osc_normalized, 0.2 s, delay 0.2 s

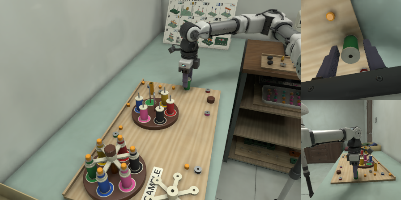R 667 -90 51, 0 0 -100, 0 -100 0, 45. Base. Camera 406 742 576, 39 -71 -58, -89 -45 -5

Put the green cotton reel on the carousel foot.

[0.000, 0.000, 0.000, 0.000, 0.000, 0.000, 0.91, 0.000, 0.000, 0.000]
